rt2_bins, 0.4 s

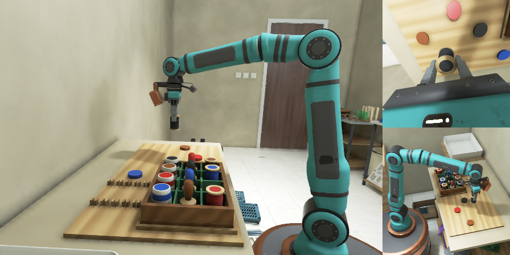R 599 -344 188, 0 0 -100, 12 99 0, 45. Camera 619 707 366, -9 -97 -21, -100 9 3

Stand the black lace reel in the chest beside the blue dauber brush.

0 111 201 130 128 128 128 165
